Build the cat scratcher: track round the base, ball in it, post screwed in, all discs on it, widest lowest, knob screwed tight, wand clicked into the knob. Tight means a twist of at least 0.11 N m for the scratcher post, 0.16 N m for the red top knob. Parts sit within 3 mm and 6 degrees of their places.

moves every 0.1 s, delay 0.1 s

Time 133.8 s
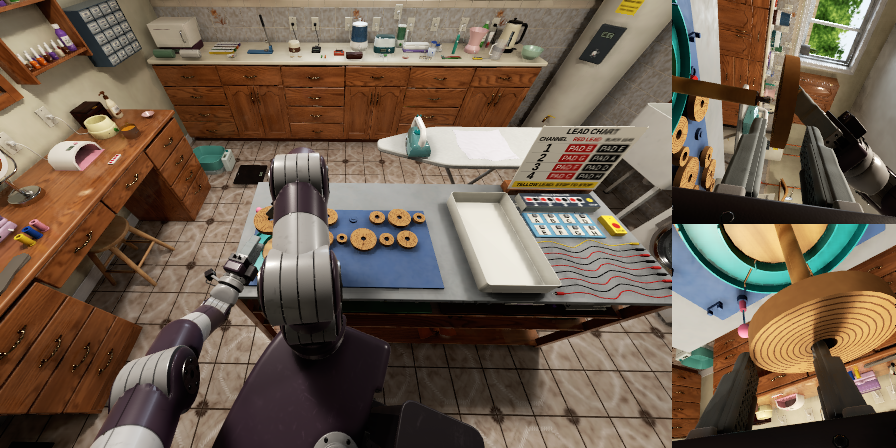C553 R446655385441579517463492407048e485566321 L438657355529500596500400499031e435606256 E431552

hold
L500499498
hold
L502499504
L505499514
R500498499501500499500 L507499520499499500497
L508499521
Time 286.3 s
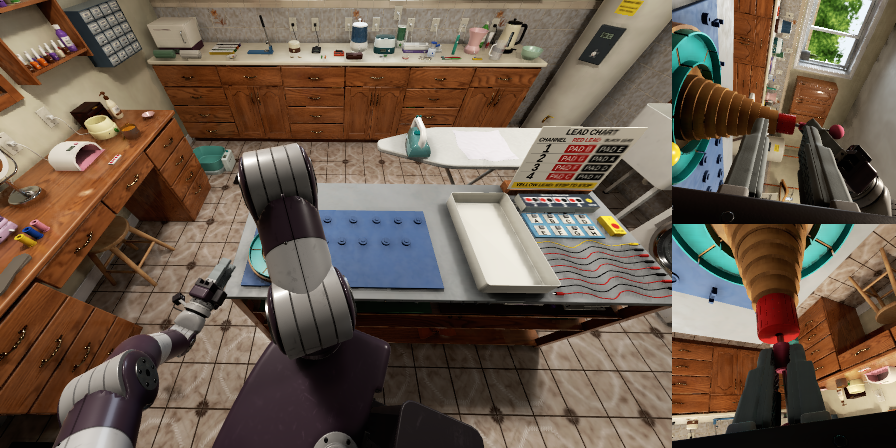C553 R444653378461577551421500439013e481554307 L415666341529500596500400500028e418608254 E431552

R501501499
R501502498
R500503498
R500501499
hold
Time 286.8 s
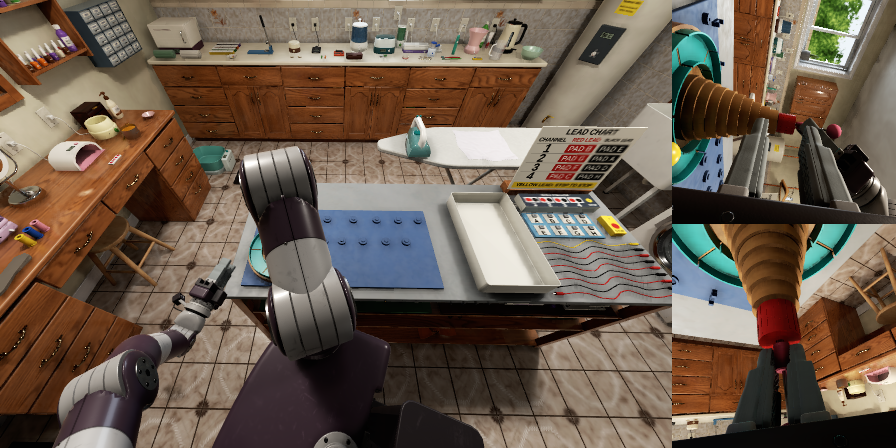C553 R444654378461577551421500439013e481555307 L415666341529500596500400500028e418608254 E431552

hold
R501500499
R501502499
R500503499
R500504499
R500505499
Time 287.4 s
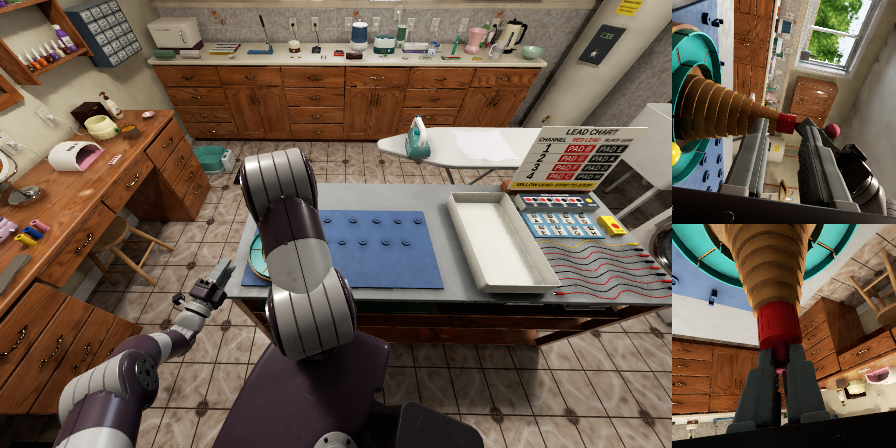C553 R444655379460576551421500439013e481556308 L415666341529500596500400500028e418608255 E431552

R500507499
hold
hold
R500504499
R500501499
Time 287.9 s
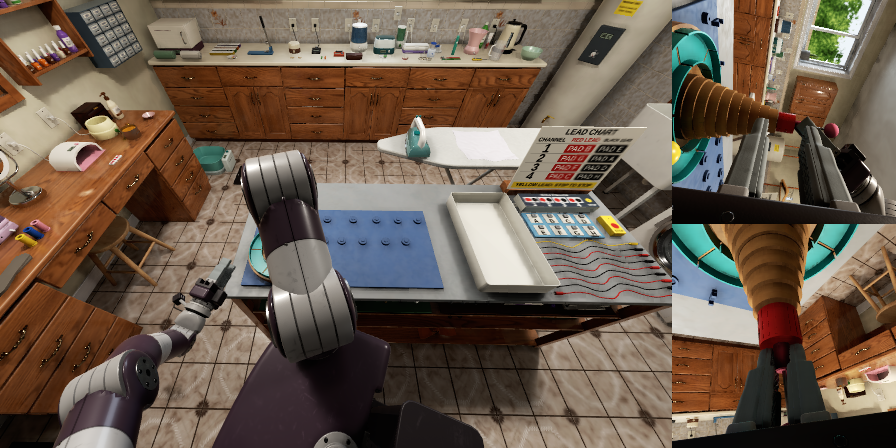C553 R444655379460576551421500439013e481557308 L415666341529500596500400500028e418608255 E431552

R500499499
R500497499
hold
hold
hold
R500498499500500500528
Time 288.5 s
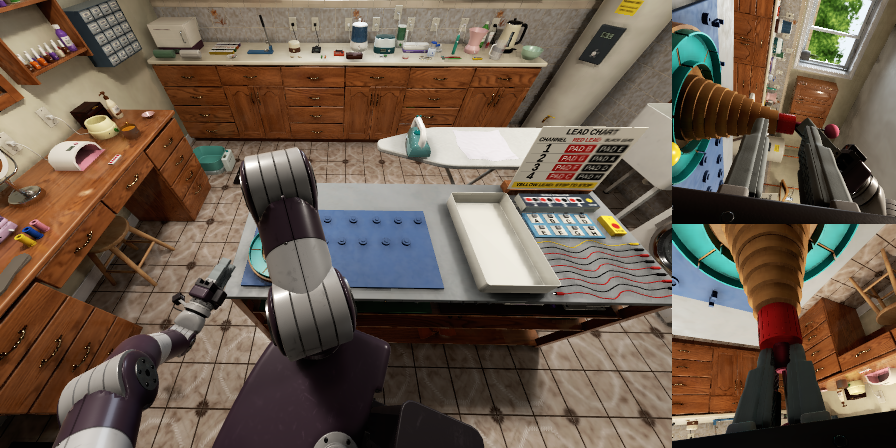C553 R445655378461577551421500439013e481556308 L415666341529500596500400500028e418608254 E431552

hold
hold
hold
R502498497
R505492493
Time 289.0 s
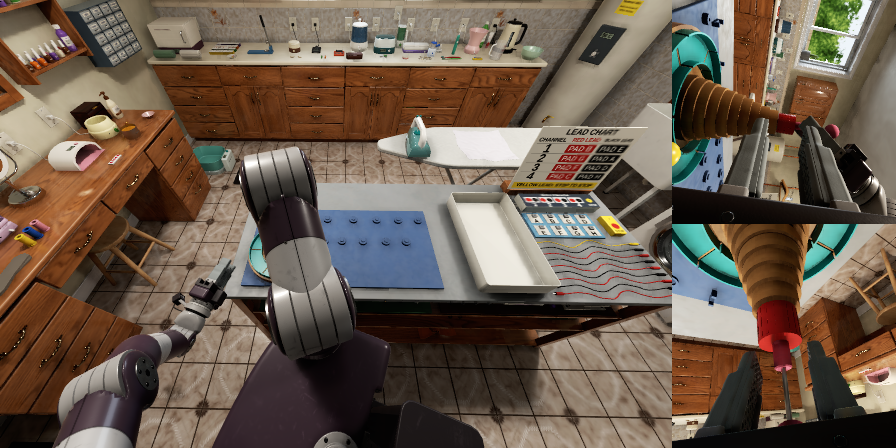C553 R445654378461577551421500439041e481555308 L415666341529500596500400500028e418608254 E431552

R508484488
R513474482
R517468477
R518465475
R517467477
